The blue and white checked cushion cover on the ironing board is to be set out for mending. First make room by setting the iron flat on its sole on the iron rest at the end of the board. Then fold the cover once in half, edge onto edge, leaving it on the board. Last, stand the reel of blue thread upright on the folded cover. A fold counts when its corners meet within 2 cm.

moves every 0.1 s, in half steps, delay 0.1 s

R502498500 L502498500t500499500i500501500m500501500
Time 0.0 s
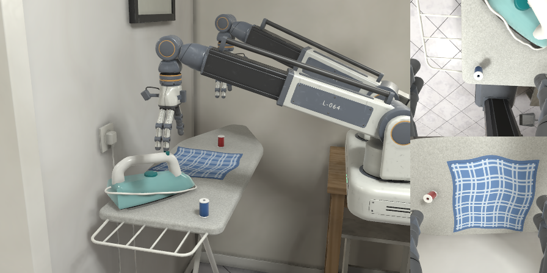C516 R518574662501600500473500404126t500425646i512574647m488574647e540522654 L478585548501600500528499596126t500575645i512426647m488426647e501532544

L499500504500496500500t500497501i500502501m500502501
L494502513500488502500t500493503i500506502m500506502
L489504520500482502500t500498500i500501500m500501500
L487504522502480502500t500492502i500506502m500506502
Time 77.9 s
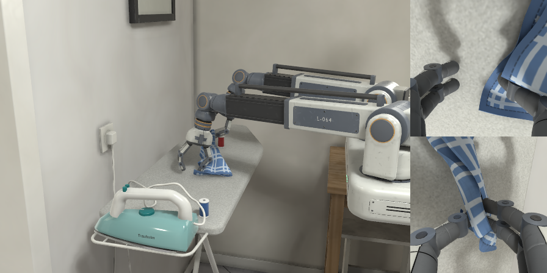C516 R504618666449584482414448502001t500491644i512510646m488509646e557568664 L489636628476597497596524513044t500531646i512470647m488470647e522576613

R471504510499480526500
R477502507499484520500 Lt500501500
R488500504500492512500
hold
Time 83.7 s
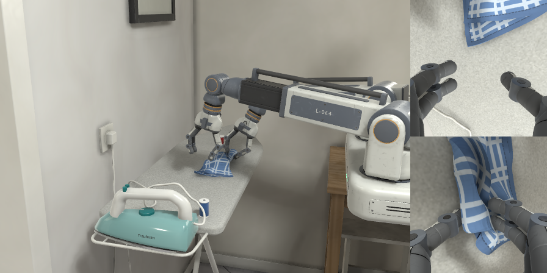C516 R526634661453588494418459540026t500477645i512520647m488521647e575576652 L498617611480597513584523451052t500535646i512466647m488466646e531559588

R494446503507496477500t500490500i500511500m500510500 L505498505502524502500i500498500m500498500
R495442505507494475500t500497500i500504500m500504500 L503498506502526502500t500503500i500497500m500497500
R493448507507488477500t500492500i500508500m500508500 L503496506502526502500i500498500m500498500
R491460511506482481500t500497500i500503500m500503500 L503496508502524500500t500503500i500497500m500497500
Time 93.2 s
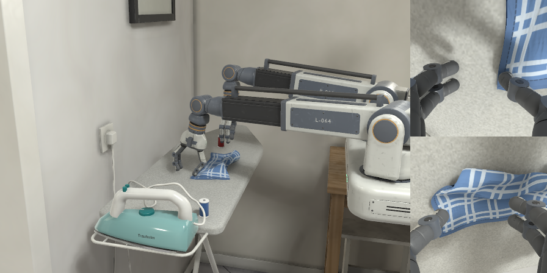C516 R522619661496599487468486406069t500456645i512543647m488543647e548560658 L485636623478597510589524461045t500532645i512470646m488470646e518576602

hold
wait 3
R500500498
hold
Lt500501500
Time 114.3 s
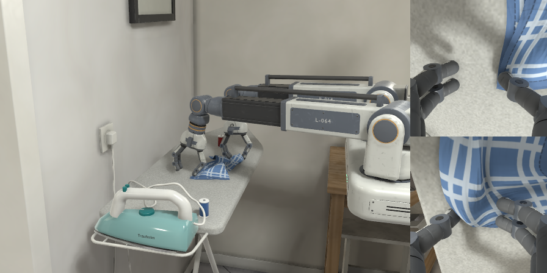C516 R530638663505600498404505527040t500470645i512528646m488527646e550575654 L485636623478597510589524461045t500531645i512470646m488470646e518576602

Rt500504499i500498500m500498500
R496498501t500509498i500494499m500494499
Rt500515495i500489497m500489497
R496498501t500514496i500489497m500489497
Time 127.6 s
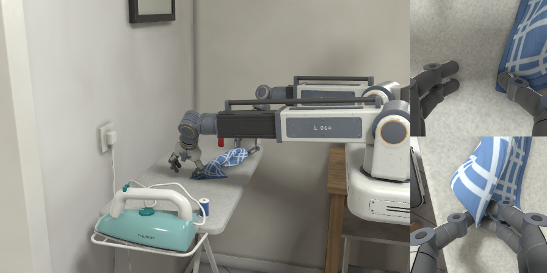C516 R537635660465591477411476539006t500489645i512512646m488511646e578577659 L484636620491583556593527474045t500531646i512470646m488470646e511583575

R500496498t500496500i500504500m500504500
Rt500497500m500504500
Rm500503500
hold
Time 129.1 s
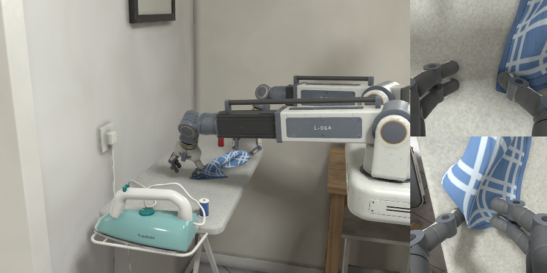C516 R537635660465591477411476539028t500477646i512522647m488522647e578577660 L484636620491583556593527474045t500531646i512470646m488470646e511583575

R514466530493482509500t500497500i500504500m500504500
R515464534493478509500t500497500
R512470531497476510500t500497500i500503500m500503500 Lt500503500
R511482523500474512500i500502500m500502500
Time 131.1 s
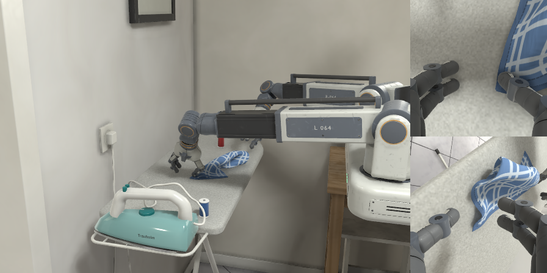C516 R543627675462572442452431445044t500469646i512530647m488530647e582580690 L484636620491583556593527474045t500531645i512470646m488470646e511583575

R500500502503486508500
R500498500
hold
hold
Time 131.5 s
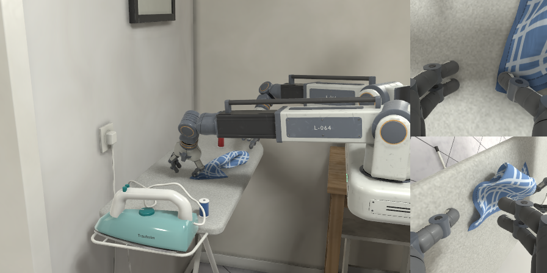C516 R543627675464571439464429439044t500469646i512530647m488530647e581580693 L484636620491583556593527474045t500531645i512470646m488470646e511583575

R506498511498500502500 L500486498496502501500
R511496525496502503500 L500466498490506501500
R515494536494504503500 L500446500484508500500t500500501
R517494540495504505500 L502438500480508499500t500498499
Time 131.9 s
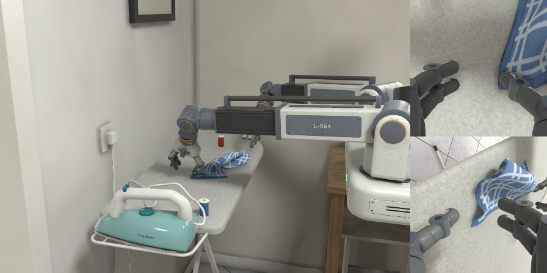C516 R545626680462569438464427442044t500469646i512530647m488530647e583581698 L484630620493586550592525469047t500534646i512470646m488470646e510576578

R518494542495502505500 L504436501478510499500t500498499
R518494542495502505500 L512440511478510499500
R518494542492504503500 L528454531481508496500
R517496540492504503500 L547468550485506496500i500499500m500499500
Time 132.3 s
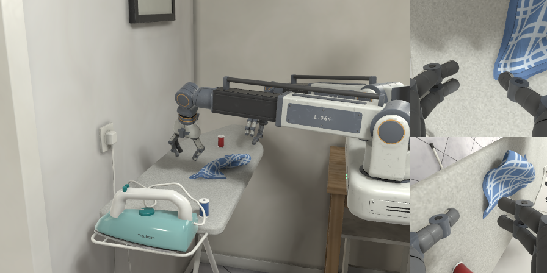C516 R548626688459565436465424445044t500469646i512530647m488530647e586582705 L485620621497592538590519461045t500532645i512470646m488470646e509566584

R515496534495502505500 L563480564487504496500
R512496527 L570488571487502496500t500501500
R508496513498502500500 L573492575487502496500
L573492577489504493500i500499500m500499500
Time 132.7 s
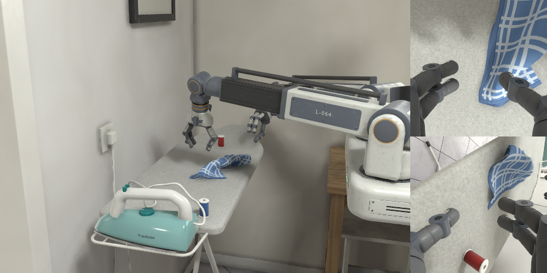C516 R550625695456562435466421449044t500469646i512530647m488530647e589584713 L500617637501596527589511456046t500532645i512469646m488469646e519560604

R502496498500500500500 L571496575489504493500
L568500572489504495500
L563508564490504497500
L558514557490502499500
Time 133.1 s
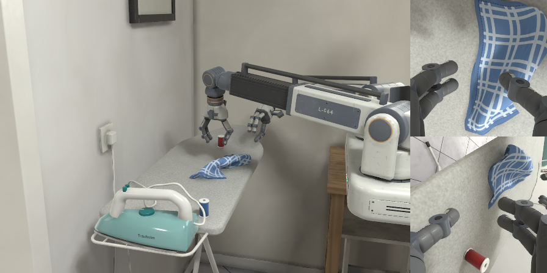C516 R550625695456562434466421449044t500469646i512530647m488530647e590584713 L515617652505598519588504453047t500533645i512468646m488468646e528559622

L554520553492502499500
L553524551492504499500
L551526550492504499500
L549524546492502499500
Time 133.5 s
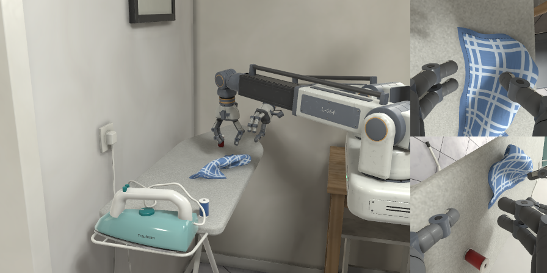C516 R550625695456562434466421449044t500469646i512530647m488530647e589584713 L526623664506599512587501451047t500533645i512468646m488468646e537563636

L537518535494502501500
L527512523496502501500
L515506510
hold
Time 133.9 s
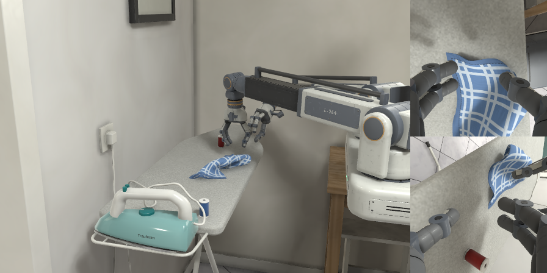C516 R550625695456562434466421449044t500469646i512530647m488530647e589584713 L532626669506599508587499450047t500533645i512468646m488468646e541565643

L500498498
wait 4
R499496496 L499496496
hold
hold
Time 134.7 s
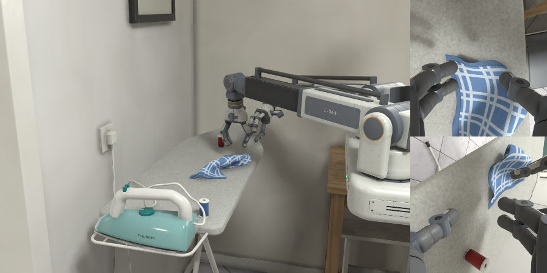C516 R550625695456562434466421449044t500469646i512530647m488530647e589584713 L532626670506599508587499450047t500533645i512468646m488468646e541566643

hold
L501512496498500502500t500502500i500498500m500498500
L501528494497500504500t500504500i500496500m500496500
L501536494495500507500
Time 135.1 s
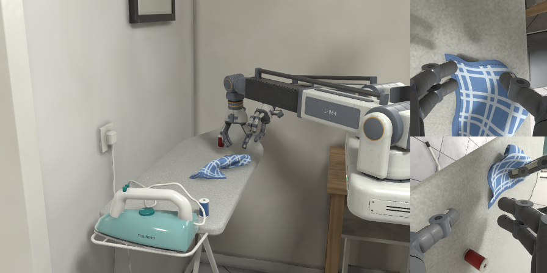C516 R550625695456562434466421449044t500469646i512530647m488530647e589584713 L531628669505600507587499450049t500533645i512467646m488468646e542567643

L499536496495500509500t500504500i500497500m500497500
L501532496497500506500t500502500
L501526496499500504500
L500520498
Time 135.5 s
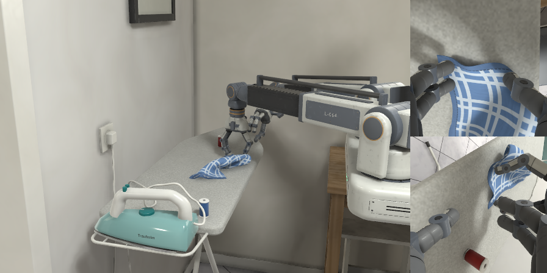C516 R550625695456562434466421449044t500469646i512530647m488530647e589584713 L531637668500600504587502450056t500537645i512464646m488464646e544574644

L500516498t500499500
L502508498t500496500i500503500m500503500
L499504496t500497500
L500504498t500497500
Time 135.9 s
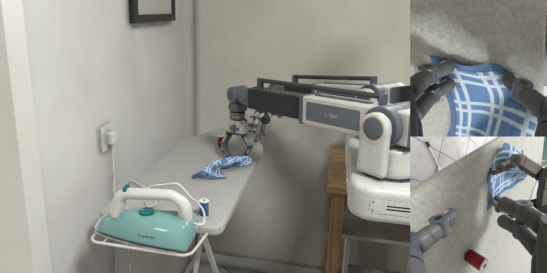C516 R550625695456562434466421449044t500469646i512530647m488530647e589584713 L532638668500600504587502450054t500536645i512465646m488465646e544576644

Lt500490499i500507499m500507499
Lt500484497i500511498m500511498
Lt500483497i500511498m500512498
Lt500486497i500510498m500511498
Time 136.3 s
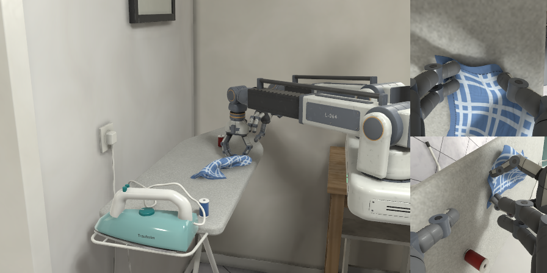C516 R550625695456562434466421449044t500469646i512530647m488530647e589584713 L531639669500600504587502450037t500527644i512473645m488472645e544576644

Lt500491498i500508499m500510499
L501500496t500496500
L501500496500500502500t500499501i500503500m500505500
Lt500502502i500500501m500503501
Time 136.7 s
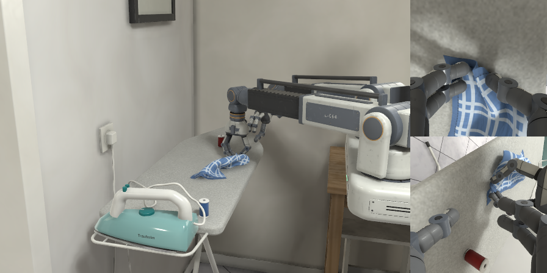C516 R550625695456562434466421449044t500469646i512530647m488530647e589584713 L531639669499600504587503450018t500516642i512482644m488480644e545576644

hold
Li500499501
Lt500501501i500500501
Lt500498500i500503500m500505500
Lt500496499i500505499m500506499
L502502498502500500500t500491497i500508498m500510498
Lt500491497i500508498m500510498
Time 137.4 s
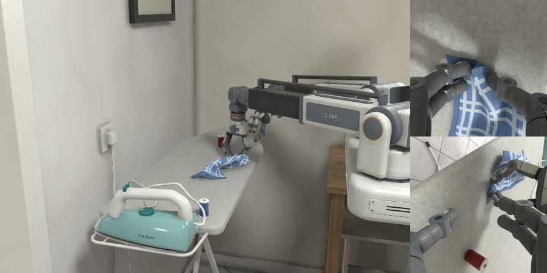C516 R550625695456562434466421449044t500469646i512530647m488530647e589584713 L531639669498600504587504450016t500516643i512483645m488481645e545576644

Lm500510498
L503500496500500500500t500494498i500505499m500509498
L501500496500500502500t500494498i500505499m500508498
Lt500493498
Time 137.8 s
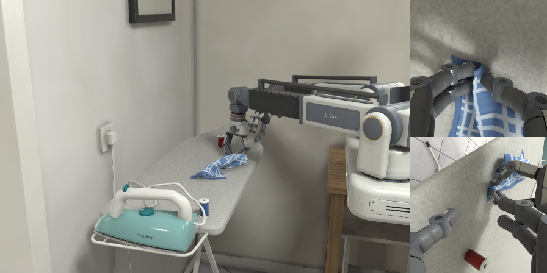C516 R550625695456562434466421449044t500469646i512530647m488530647e589584713 L531639669497600505587505450006t500510642i512489644m488486645e546576644

L502500498502500502500i500505499m500509498
L501500496502500502500t500493498
L501500496503500504500t500492497i500505498
L502502498503498506500i500506498m500510497
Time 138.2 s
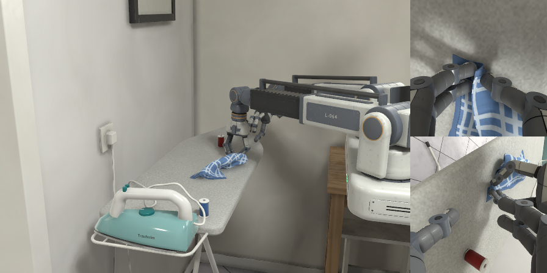C516 R550625695456562434466421449044t500469646i512530647m488530647e589584713 L531639668496600506586507450005t500510642i512490644m488486645e547576643

hold
hold
hold
R500498498500502500500 L497488496503500496500m500510497
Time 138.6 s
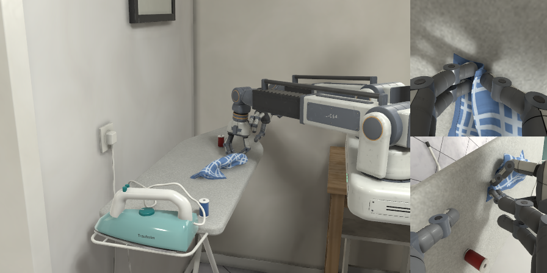C516 R550625695456562434466421449044t500469646i512530647m488530647e589584713 L531639668493599507587510451004t500510642i512491644m488486646e548577642

R499498496500504502500 L494474497505500491500
R497498494498506502500 L490464497505500489500t500492497i500505498m500508497
R497498494498506502500 L492462497505500489500
R497498494498508500500 L492462497505498491500i500506498m500506498
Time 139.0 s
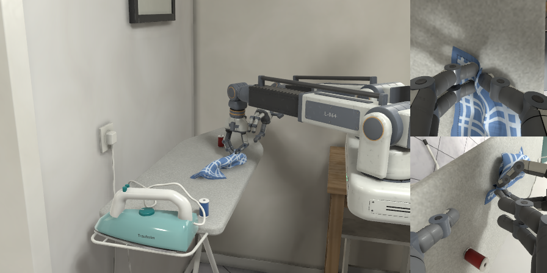C516 R550625695453560435465420451044t500469646i512530647m488530647e590584712 L530633668500599511587505451000t500508642i512492644m488491644e543572641

R499500492498510500500 L491460495505498491500
R497500492498510502500 L489458491509498491500m500507498
R497500492498510502500 L487454490513498492500t500492497
R497498492498510502500 L482450486517496494500
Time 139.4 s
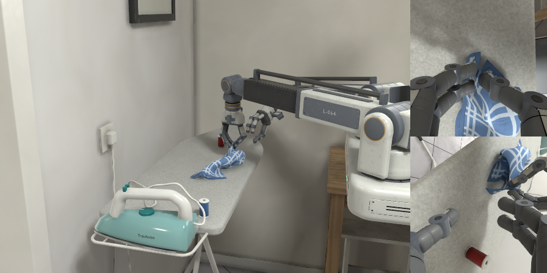C516 R549626694448559438462419455044t500469646i512530647m488530647e592585709 L527625668506598517588503453000t500508642i512492644m488491645e538565636

R499498492498508502500 L480450485517496494500i500506498
R497498494498506502500 L480448483519496493500t500491497i500507498m500508497
R497498496500506502500 L481450482520496495500
R499498496500504500500 L484456484518496496500t500491496
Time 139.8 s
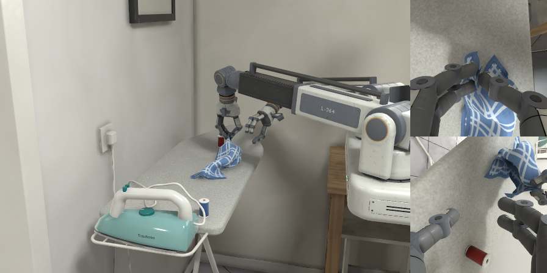C516 R548626693444558440461418458044t500469646i512530647m488530647e594586707 L523614665509595530590505456000t500507643i512492645m488491646e533558627

R501498496500504500500 L487466490514498496500t500490496i500508497m500510497
L491480493m500510496
Lt500490495i500509497
Lt500489495m500510496
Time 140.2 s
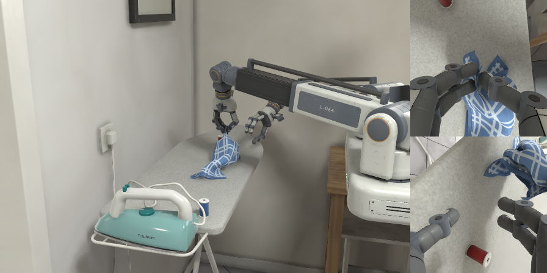C516 R548626693443558441460418459044t500469646i512530647m488530647e595586707 L521610664510593536590506457000t500507644i512492645m488491646e531556623

hold
Lm500511496
Li500510496
R497498490502498500500t500503499i500498499m500498499
R487502478504494497500t500506499i500495499m500495499 L497496494502498500500m500511495
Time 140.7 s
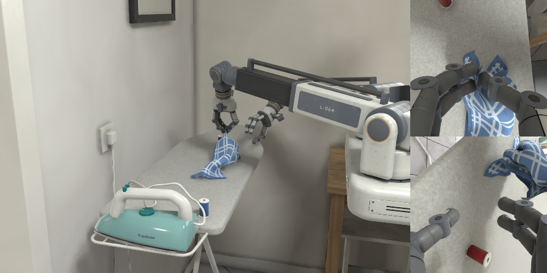C516 R548626693443558441460418458044t500469646i512530647m488530647e595586707 L521610664510593536590506457000t500508644i512492646m488491646e531556623

R479504466505488495500t500501500i500499500m500499500 L495496493
R474504457507486493500t500505499i500496499m500496499 L495496491504498501500
R474504455509486493500t500502501i500498501m500498501 L495496493
R474504453511486492500t500503500i500498500m500498500 L495496493502498500500
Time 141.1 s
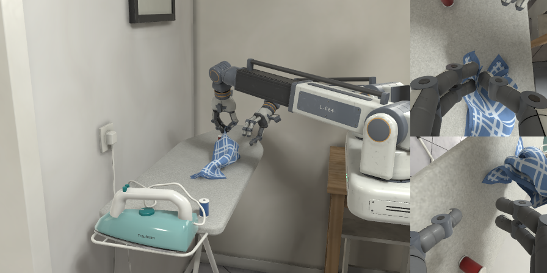C516 R543628685451562439461422452036t500473645i512527646m488526646e586585700 L520610663509592538591508458000t500508644i512492646m488491646e531556621

R472504453509486493500t500506499i500495500m500495500 L495496493502498500500
R472504453509484493500t500501500i500499500m500499500 L495498493
R474506457507486495500t500504499i500497499m500497499 L497498492504500499500
R479506460506490497500t500501501i500498501m500498501 L497496494504498499500
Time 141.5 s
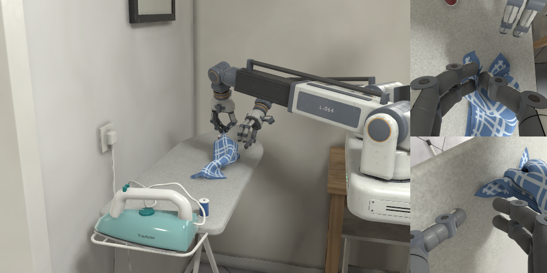C516 R538629677460568439462427443029t500477645i512523646m488523646e579583695 L519610662509592539591508459000t500508644i512492646m488491646e530556620

R481506464504496497500t500503501i500496501m500496501 L497496494
R484504468t500503501 L495496495502498502500
R484506470500500500500t500504500i500495500m500495500 L495496493
R484506472t500504499i500496499m500496499 L495496493504500499500
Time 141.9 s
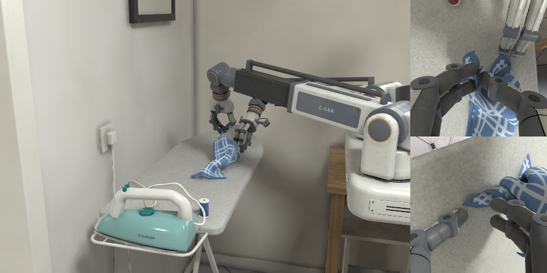C516 R534631670464571440463430439024t500480646i512521647m488520647e573584688 L518609661509591541591509461000t500508644i512492646m488491646e530556618

R484506472t500508498i500493498m500493498 L495496493504500499500
R486504474t500502499i500498499m500498499 L497496492502498502500
R491502481t500505499i500495499m500495499 L499496494
R497500490t500499500i500500501m500500501
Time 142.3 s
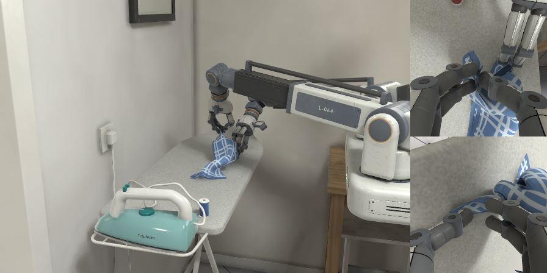C516 R531633663464571439463429439012t500486644i512515646m488515646e571585683 L517609660508590543592510462000t500508644i512493646m488491646e529556615

Rt500504499i500497499m500497499 L500498498
Rt500497502i500501501m500501501
hold
Rm500502501
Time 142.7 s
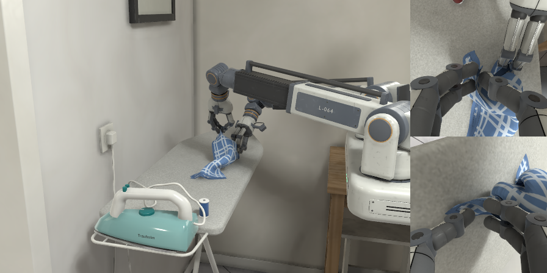C516 R530633663464571439463429439012t500485645i512514646m488514646e570586683 L516609660508590543592510462000t500508644i512493646m488491646e529556615

hold
R502496500 L502498500
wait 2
L502496498
hold
R500498498
R495504493
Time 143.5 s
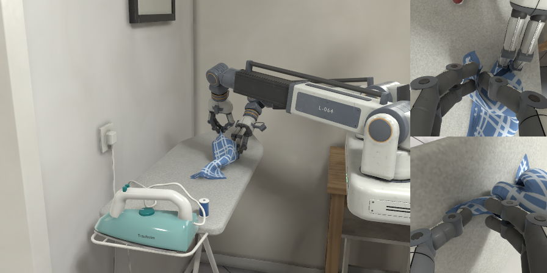C516 R530633663464571439463429440014t500484646i512515647m488515647e571585683 L517609660508590543592510462000t500508644i512493646m488491646e529556616

R490508489
R493512491
R497514496502498500500
R497508504508496497500
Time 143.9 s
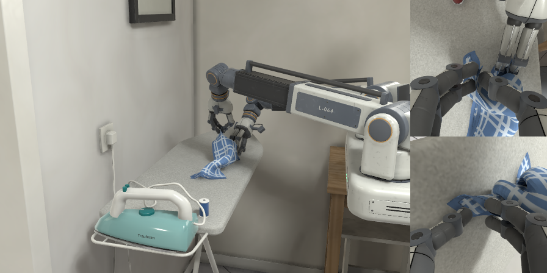C516 R529636662464571439464429439014t500484646i512515647m488515647e569588682 L516609660508590543592510462000t500508644i512493646m488491646e529556616

R490500513513494492500 L501496494
R486498518517492492500 L501496492
R487498520519490491500 L501496492
R487498520519490489500t500499500
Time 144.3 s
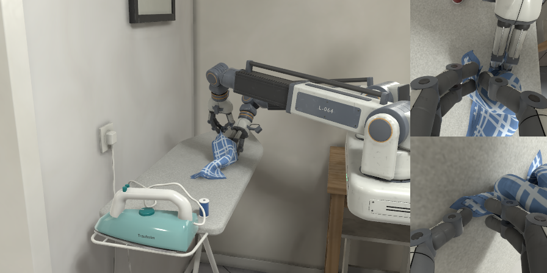C516 R527637665470578445464437431013t500485646i512515647m488515647e563584682 L516609659508590543592510462000t500508644i512493646m488491646e529556615

R484498518519490489500 L501496494
R482498517517490492500 L501496494
R482498515515492494500 L501496492
R482498513513492494500
